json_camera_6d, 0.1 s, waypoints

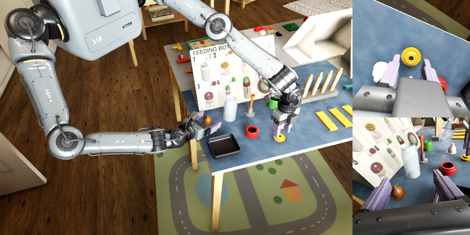R 141 8 983, 73 -34 60, 68 48 -55, 86. L 445 58 979, 13 75 64, -92 34 -22, 46. Base. Camera 1592, -9 -69 -72
{"right": {"position": [0.141, 0.008, 0.983], "rotation": [0.099, -0.808, -0.581, 0.681, 0.481, -0.553], "gripper": 0.086}, "left": {"position": [0.445, 0.058, 0.979], "rotation": [0.383, 0.562, -0.733, -0.915, 0.340, -0.217], "gripper": 0.046}, "base": [0.000, 0.000, 0.000]}

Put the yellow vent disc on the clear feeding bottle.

{"right": {"position": [0.141, 0.009, 0.982], "rotation": [0.101, -0.808, -0.581, 0.687, 0.479, -0.547], "gripper": 0.086}, "left": {"position": [0.446, 0.067, 0.989], "rotation": [0.378, 0.567, -0.732, -0.917, 0.337, -0.212], "gripper": 0.046}, "base": [0.000, 0.000, 0.000]}
